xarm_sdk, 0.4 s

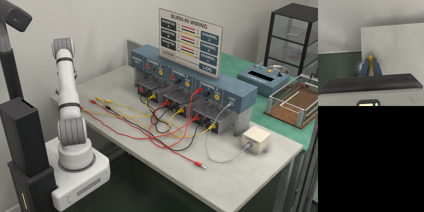R 386 589 15, 0 43 -90, 100 0 0, 11. Camera -623 -1156 1173, 61 59 -53, 69 -73 -1
arm.set_servo_cartesian([386.2, 588.8, 15.2, -179.8, -25.4, 90.0])
arm.set_gripper_position(87)

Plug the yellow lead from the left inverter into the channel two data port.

arm.set_servo_cartesian([401.2, 554.1, 60.5, -179.7, -25.4, 88.4])
arm.set_gripper_position(0)
